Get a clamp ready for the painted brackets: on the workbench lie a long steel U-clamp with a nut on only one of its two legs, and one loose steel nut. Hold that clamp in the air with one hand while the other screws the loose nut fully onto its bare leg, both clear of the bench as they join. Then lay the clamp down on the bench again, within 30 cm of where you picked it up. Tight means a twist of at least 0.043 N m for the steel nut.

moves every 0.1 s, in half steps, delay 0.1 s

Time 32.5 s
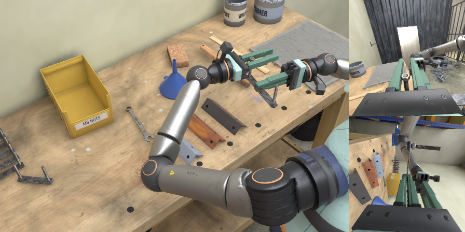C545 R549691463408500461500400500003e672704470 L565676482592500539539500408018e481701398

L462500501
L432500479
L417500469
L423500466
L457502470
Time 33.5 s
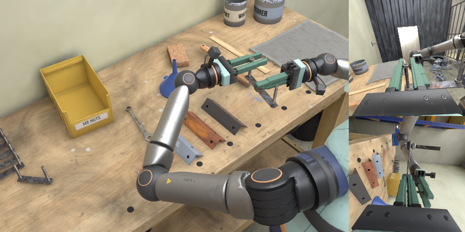C545 R549691463408500461500400499003e672704470 L557677478592499540540500408019e478702390

L546500528
L505500520
L462500501
L434500478
L419500465
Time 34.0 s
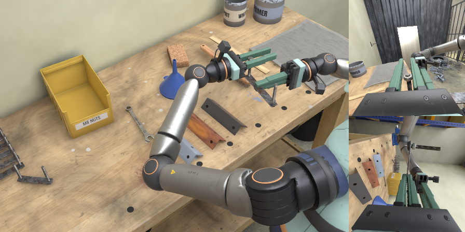C545 R548691464408501461499400501002e672704470 L558677481592500539539500408019e480702394

L421500465
L449500477
hold
hold
hold
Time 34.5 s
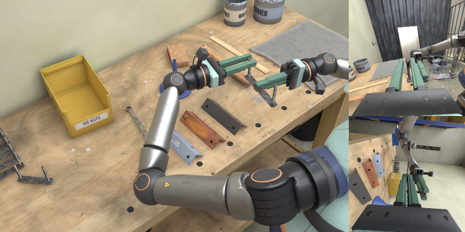C545 R548691463408500461500400500002e672704470 L547677476592500539539500408019e476702387

L506500492
L514502486
L541502502
L568502521
L586500531e523496553
